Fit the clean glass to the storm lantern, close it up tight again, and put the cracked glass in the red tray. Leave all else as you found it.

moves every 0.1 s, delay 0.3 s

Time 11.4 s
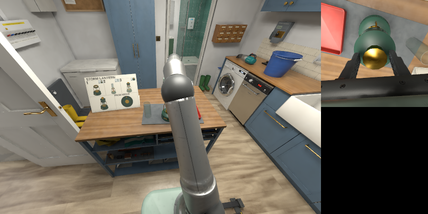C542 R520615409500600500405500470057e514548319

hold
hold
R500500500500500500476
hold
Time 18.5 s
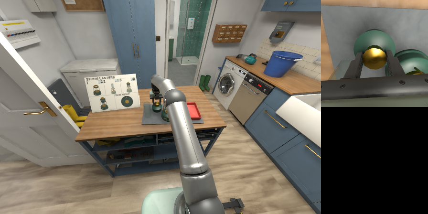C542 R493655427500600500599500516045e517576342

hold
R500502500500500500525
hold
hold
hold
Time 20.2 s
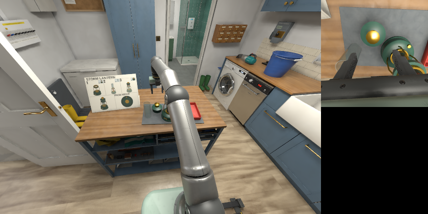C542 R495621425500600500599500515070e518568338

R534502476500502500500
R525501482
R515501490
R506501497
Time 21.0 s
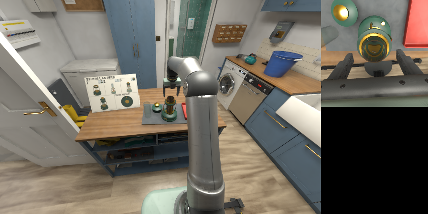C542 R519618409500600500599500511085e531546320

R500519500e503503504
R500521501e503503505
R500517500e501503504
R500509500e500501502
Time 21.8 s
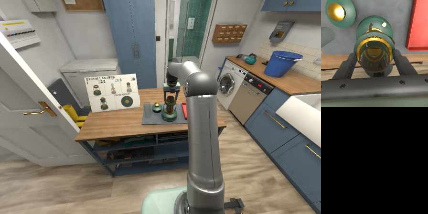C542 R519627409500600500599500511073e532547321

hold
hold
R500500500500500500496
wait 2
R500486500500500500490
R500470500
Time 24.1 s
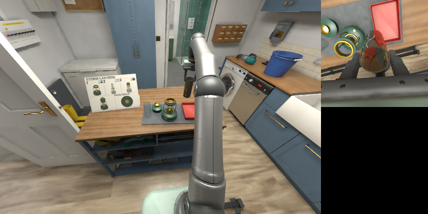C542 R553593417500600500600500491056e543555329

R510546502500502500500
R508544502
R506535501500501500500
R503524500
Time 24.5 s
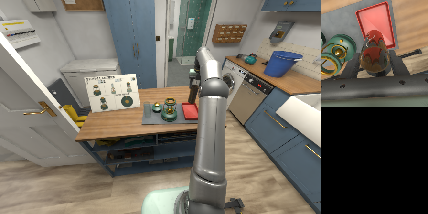C542 R564611420500600500599500485056e548558331

R501512500
hold
hold
hold
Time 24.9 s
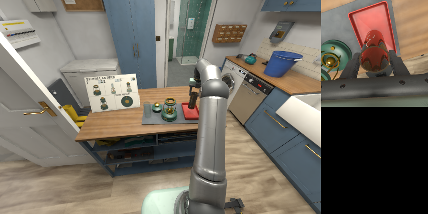C542 R566625420500600499599500484056e550559332

R500511500
R500523500501500499500
R500525500
R500520499
R500515499
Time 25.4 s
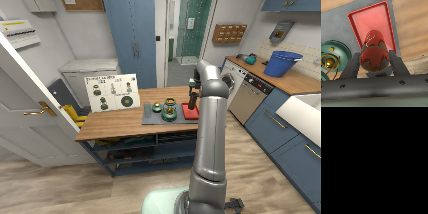C542 R566627420500600500599500484056e550559332

R500511500
R500505500
hold
hold
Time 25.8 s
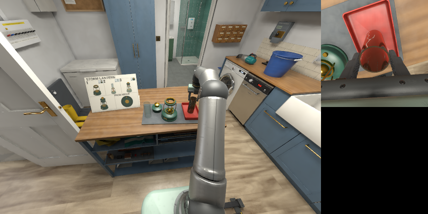C542 R566637420501600500599499484056e549560333

R500501500500500500522
hold
hold
hold
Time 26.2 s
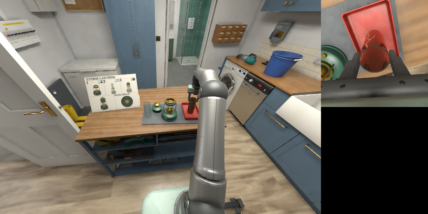C542 R566638420501600501599499484056e550560333

R500491500
R500476500
R494464499500499500500
R483459498500497500500
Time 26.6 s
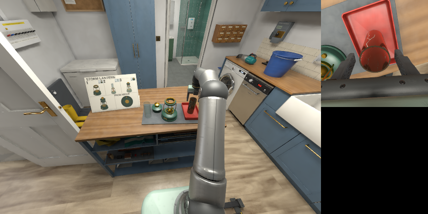C542 R566638420501600500599500484078e550560333

R470467497500493500500
R458482495500490500500
R450495494499489500507
R447499494499488500500
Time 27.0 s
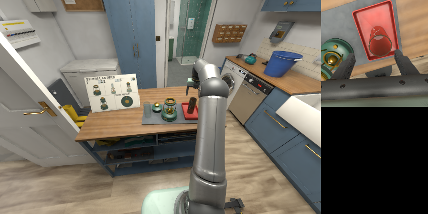C542 R561622420501600501599500487078e548557330

R448501494500488500500
R448501493500488500500
R447502493499488500500
R448501494500489500500
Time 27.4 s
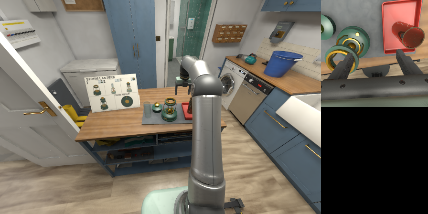C542 R539619417501600500600499505085e540552327

R448502494500489501500
R448502493500489501500
R448506494500490500500
R449510494500493500500
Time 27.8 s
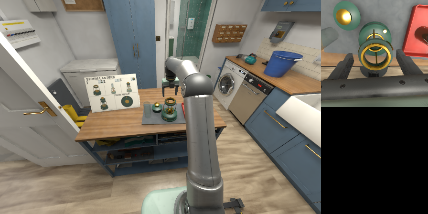C542 R515620414501600501597499523085e531551325

R450514494499496500500
R452517494500498500500
R458517495
R470513496
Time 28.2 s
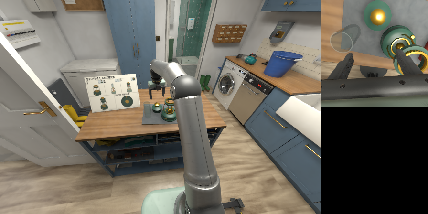C542 R492624411500600500594500535085e522552325

R483508499
R493503500
R499500500
hold
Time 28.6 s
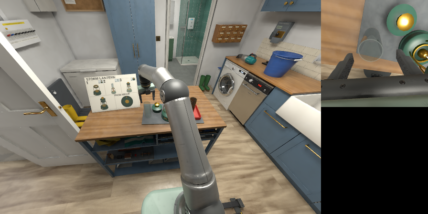C542 R476630408501600500593499536085e513556327

hold
R500509500500500500488
R500518500
R500520500
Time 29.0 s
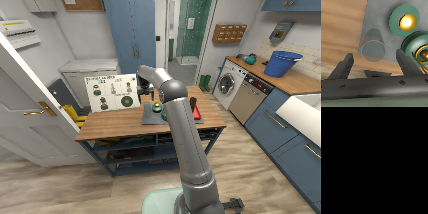C542 R475630408500600500593499536085e512557327

R500517499
R500510499
hold
hold
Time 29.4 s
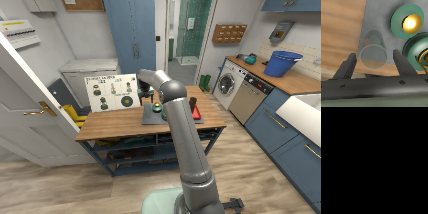C542 R475637408500600500593499536073e512558328

R500500500500500500479
hold
hold
hold
hold
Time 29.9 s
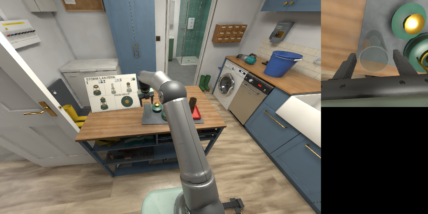C542 R475639408500600500593499536062e512559329

hold
R500485500500500500490
R500470500
R503458500
R507453500500501500500
R513452500499502500500
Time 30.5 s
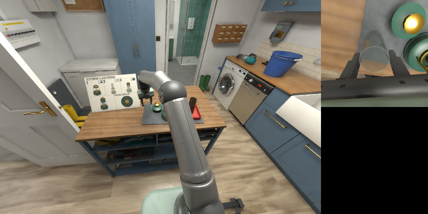C542 R475637408501600500593499536055e512558328

R518454500500503500500
R522456501500504500500
R524457500500504500500
R527460500500504500500
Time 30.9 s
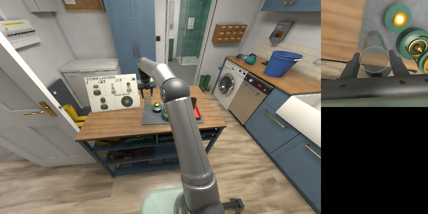C542 R478617408501600500594500535055e514555326

R532465500500505500500
R539478500500507500500
R546491501500508500500
R548499500500508500500
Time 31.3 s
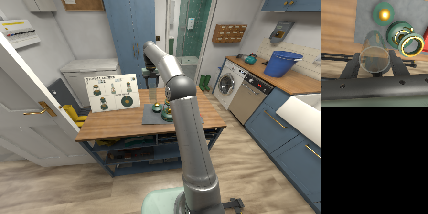C542 R489598408500600500596500529055e518552324

R545504500500508500500
R535505500500506500500
R524503501500504500500
R512501500
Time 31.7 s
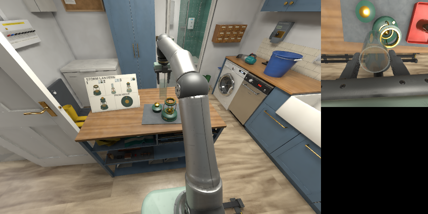C542 R508592409500600500598500518055e526548321

hold
hold
hold
R499504500500500499500
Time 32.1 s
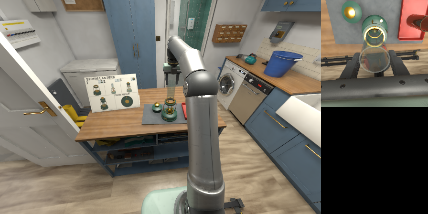C542 R519594409500600500599500511055e531546320

R499509500
R499510500
R500510500
R500515500
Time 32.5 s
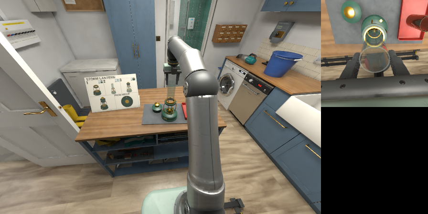C542 R519594409500600500599500511055e531546320

R500521500
R501526500
R500530500e504500501
R500533500
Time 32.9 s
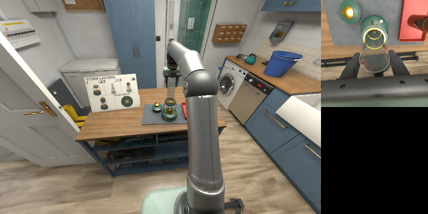C542 R519600409501600500599499511055e531546319

R500533500
R500527499
R500520500
R500514500
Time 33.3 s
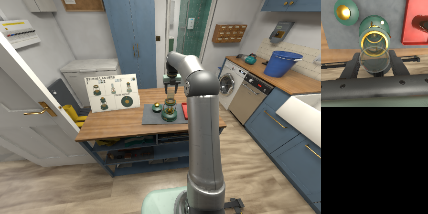C542 R519614409501600500599499511055e532546320

R500511500
R500509500
R500508500
R500505500
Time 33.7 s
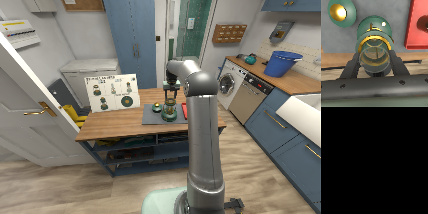C542 R519624409501600500599499511055e532547321

hold
hold
R500502500500500500521
hold
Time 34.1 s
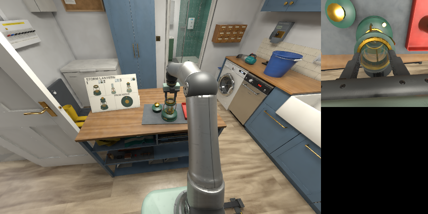C542 R519627409501600500599499511055e532547322

hold
hold
R500497500
R500483500
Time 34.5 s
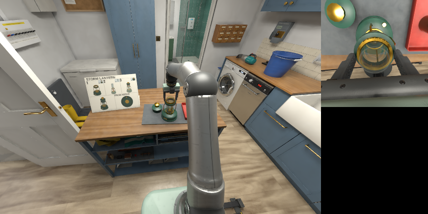C542 R519627409501600500599499511076e532547322

R497471502500499500500
R483474512500495500500
R468486523500490500500
R460501528499488500500
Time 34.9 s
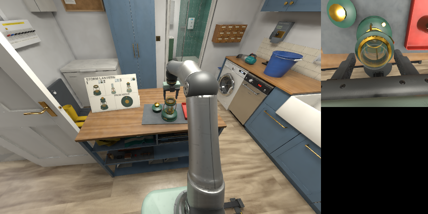C542 R519622409501600500599499511076e532547321

R460514528499488500500
R466530524500491501500
R474542517500495501500
R483548512
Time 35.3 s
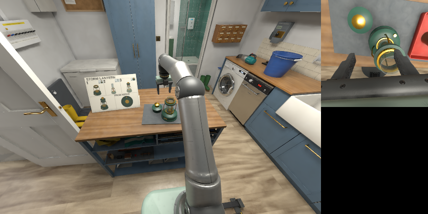C542 R505618419501600500597499526076e527555329

R488549509501499500500
R492539506
R495526503
R498514502
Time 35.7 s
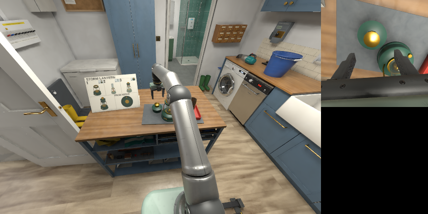C542 R495637426500600499595500532076e520569339

hold
R500499500
hold
R500501500500500500486
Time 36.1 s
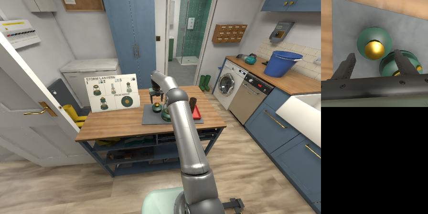C542 R493647427500600500594500533076e519574341

R500510500
R500519500
R500521500
R500518500
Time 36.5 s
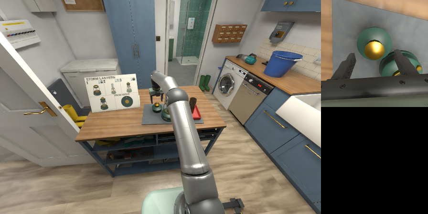C542 R493647427500600500594500533076e519574342

R500511500
hold
hold
R500500500500500500471
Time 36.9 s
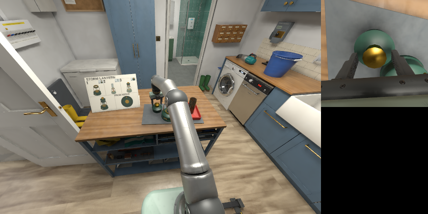C542 R493656427500600500594500533062e518576343

hold
hold
hold
hold
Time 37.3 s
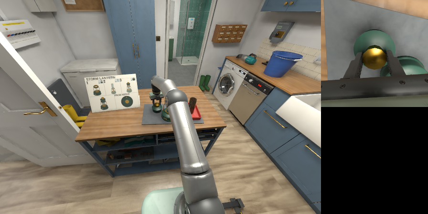C542 R493656427500600500594500533045e518577343

hold
R500484500
R500468500500498500500
R500456500500485500500
R500453500500470500500
R501452500500458500500
R503454498499450500500
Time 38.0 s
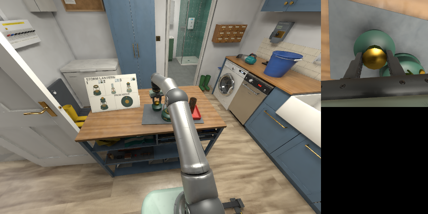C542 R493649427500600500594500534045e519574342

R506455496499447500500
R509455494500446500500
R511455492500446500500
R512459491500446500500
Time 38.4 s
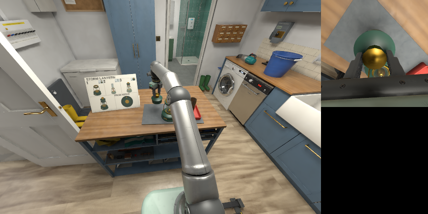C542 R494628427500600500557500582045e521572341

R516470489500446500500
R521481486500446500500
R525493482500446500500
R527500480500446500500
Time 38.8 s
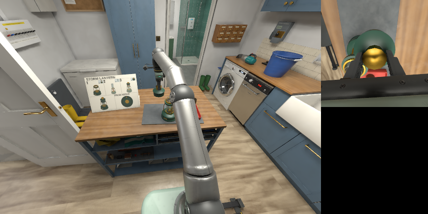C542 R498608423500600500477500597045e524568339

R529503479500446500500
R527504480500449500500
R521503484499460500500
R514501490499473500500e517494492
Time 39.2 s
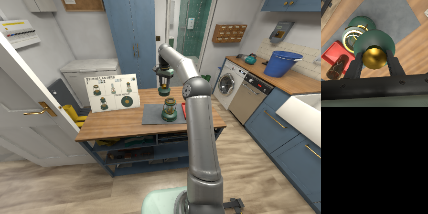C542 R509604416500600500412500548045e535556330

R507501496500486500500e511498496
R503500498
hold
hold
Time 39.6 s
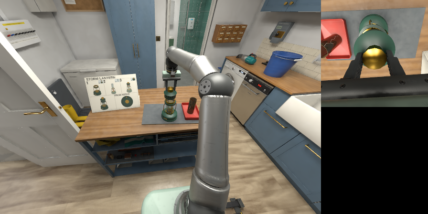C542 R519606409501600500401500488045e546549323

hold
hold
R500507500
R500514500
R501516500
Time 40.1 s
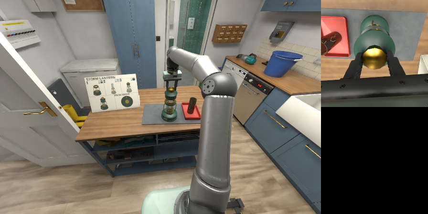C542 R519606409500600500401500484045e547549322

R500514500
R500511500
R500507500
R500503500500505500500
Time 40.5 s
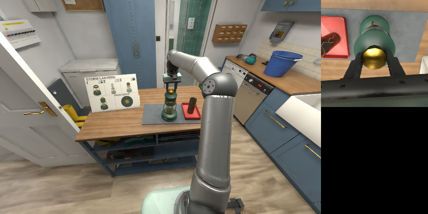C542 R519611409500600500401501484045e547549323

R500502500500513500500
R500502500500521500500
R500502500500530500500
R500502500500541500500
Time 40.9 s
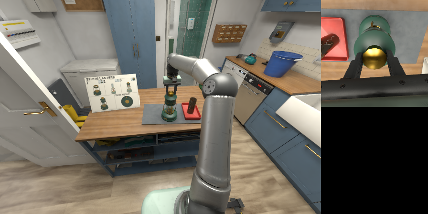C542 R519614409500600500401500488045e548549323

R500502500500550500500
R500502500500553500500
R500502500500554500500
R500502500500554500500
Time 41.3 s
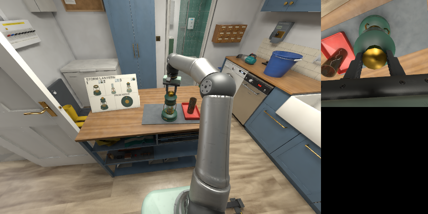C542 R519614409500600500406500533045e545548322

R500502500500554500500
R500502500500555500500
R500502500500555500500
R500502500500554500500
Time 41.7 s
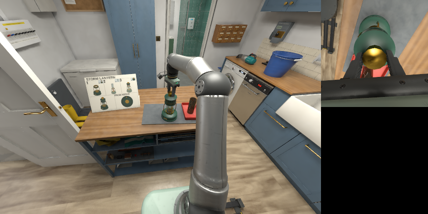C542 R519614409500600500460500592045e540547321

R500502500500554500500
R500502500500555500500
R500502500500554499500
R500502500500554499500
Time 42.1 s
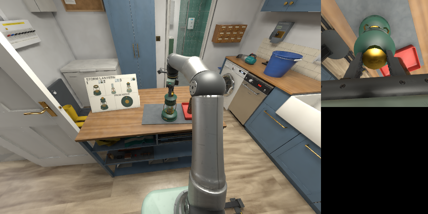C542 R519614409500600500542500591045e536546320

R500502500500554500500
R500502500500555500500
R500502500500555499500
R500502500500554499500
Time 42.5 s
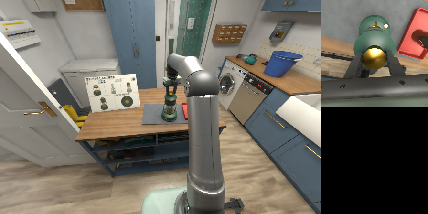C542 R519614409500600500595500530045e531546320

R500502500500554500500
R500502500500554500500
R500502500500554500500
R500502500500554500500
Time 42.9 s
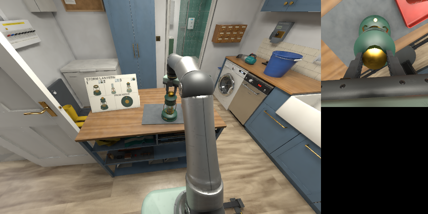C542 R519614409500600500586500449045e527546319

R500502500500554500500
R500502500500554500500
R500502500500555500500
R500502500500555500500
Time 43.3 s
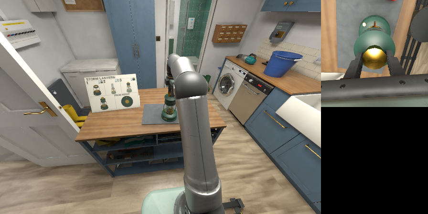C542 R519615409500600500520500402045e523546319

R500501500499554500500
R500501500499554500500
R500501500500552500500
R500501500500542500500
